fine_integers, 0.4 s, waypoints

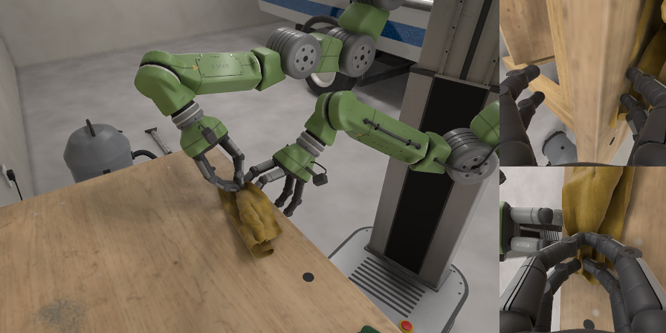R 565 -197 916, -22 51 -83, 92 -17 -35, 0, tips 18 -2 147, 18 7 148, -18 5 148, -18 -9 147. L 523 -159 852, 68 -21 -71, 67 -21 71, 100, tips 18 58 147, 18 -58 147, -18 -58 147, -18 58 147. Camera 943 247 1364, -56 -59 -58, -71 70 -3
56492,-19692,91568,-20353,-15540,-1833,0,1845,-189,14702,1842,697,14804,-1842,533,14807,-1842,-928,14701,52267,-15863,85156,19695,14432,6019,10042,1822,5823,14662,1842,-5820,14671,-1842,-5797,14687,-1842,5809,14663

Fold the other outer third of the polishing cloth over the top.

56627,-19854,91168,-20911,-15249,-2234,0,1845,2967,12474,1842,-3812,11259,-1842,-3958,11212,-1842,3395,11473,52311,-15907,85145,19771,14346,5945,9876,1779,5613,14680,1842,-5919,14681,-1842,-5923,14671,-1842,5655,14679
